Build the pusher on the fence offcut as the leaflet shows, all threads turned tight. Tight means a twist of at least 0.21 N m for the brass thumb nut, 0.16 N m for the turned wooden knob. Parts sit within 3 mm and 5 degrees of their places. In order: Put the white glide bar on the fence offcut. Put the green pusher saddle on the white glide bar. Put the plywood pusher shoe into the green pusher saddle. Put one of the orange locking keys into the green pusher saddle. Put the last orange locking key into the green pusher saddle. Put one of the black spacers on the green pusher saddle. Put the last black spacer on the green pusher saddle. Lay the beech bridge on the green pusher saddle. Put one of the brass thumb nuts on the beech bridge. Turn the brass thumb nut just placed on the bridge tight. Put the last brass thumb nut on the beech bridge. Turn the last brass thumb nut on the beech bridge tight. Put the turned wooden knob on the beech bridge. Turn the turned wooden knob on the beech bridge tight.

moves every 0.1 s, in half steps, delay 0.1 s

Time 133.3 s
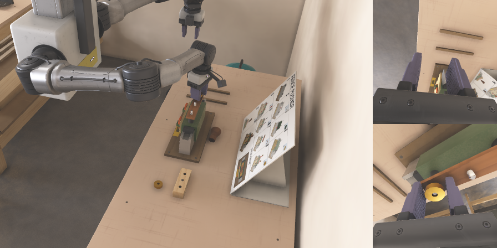C539 R523709553500600500465500406035e476653486 L513686630500600500597500476042e478664700

R500500500500384500500
R500500500500390500500e502510499
R500500500500430500500
R500498500500472500500
hold
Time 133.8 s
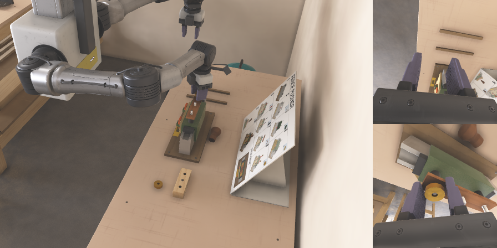C539 R522709553500600501545500411035e477656486 L513686630500600500597500476042e478664700

R500500500500500500465
hold
hold
hold
hold
hold
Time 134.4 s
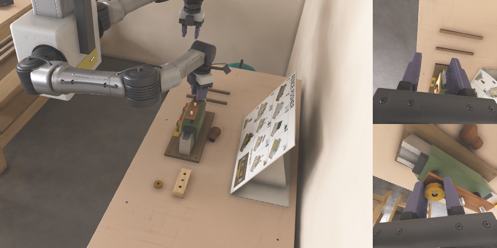C539 R522709553500600501546501411028e477656486 L513686630500600500597500476042e478664700

hold
hold
R500500500500508500500
R500500500500546500500
R500500500500588500500
R500500500500612500500e497480503
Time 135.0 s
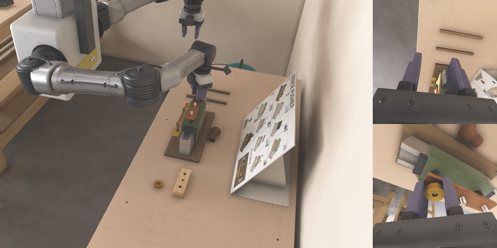C539 R522709553500600501526501404027e477655486 L513686630500600500597500476042e478664700

R500500500500618500500
R500500500500616500500
R500500500500616500500
R500500500500618500500
R500500500500618500500
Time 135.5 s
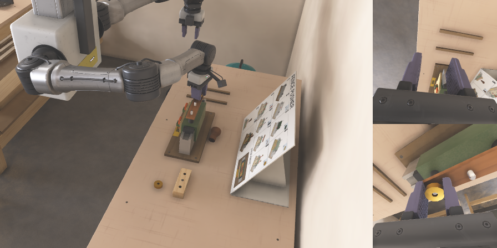C539 R523709553500600500430500428027e476651487 L513686630500600500597500476042e478664700

R500500500500618500500e497478508
R500500500500616500500
R500500500500616500500
R500500500500618500500
R500500500500618500500e496476511
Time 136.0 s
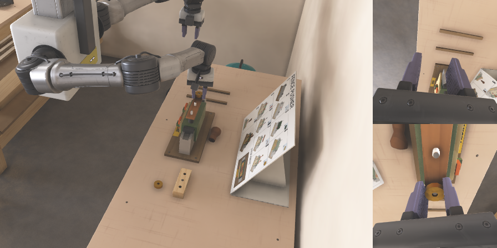C539 R523709553500600500403500524027e475646489 L513686630500600500597500476042e478664700

R500500500500618500500
R498500501500616500500
R498500501500616500500
R498500501500616500500e495472513
R500500500500616500500
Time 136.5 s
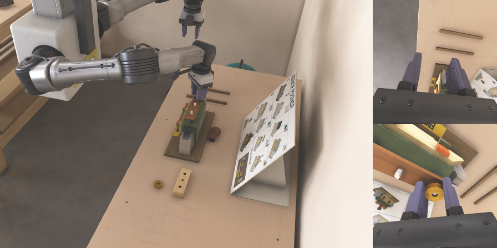C539 R522709553500600500473501596027e474640492 L513686630500600500597500476042e478664700

R500500500500618500500
R500500500500618500500
R500500500500618500500e492470521
R500500500500616500500
R500500500500616500500
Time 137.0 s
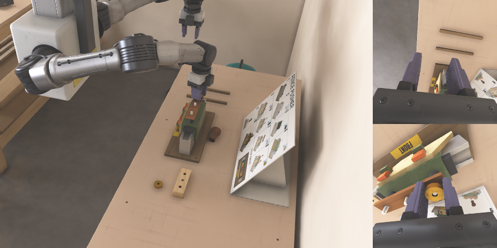C539 R522709553500600500562500579027e473634495 L513686630500600500597500476042e478664700

R500500500500616500500
R500500500500616500500
R500500500500610500500
R500500500500572500500
hold
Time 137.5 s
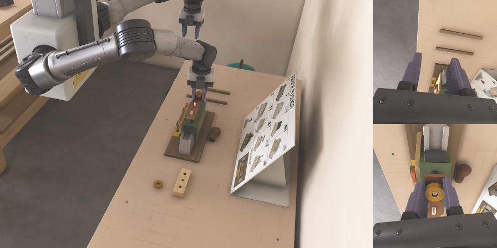C539 R522709553500600500598501481027e470626502 L513686630500600500597500476042e478664700

hold
hold
R500500500500500500510
R500500500500500500508
hold
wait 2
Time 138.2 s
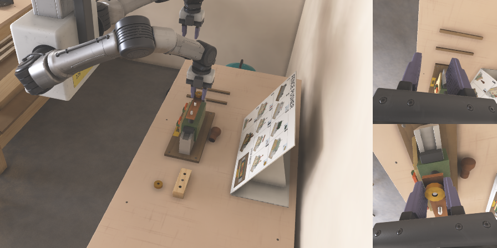C539 R522709553500600500597501476034e470626502 L513686630500600500597500476042e478664700

hold
R500500500500476500500
R500500500500432500500
R500500500500396500500
R500500500500384500500
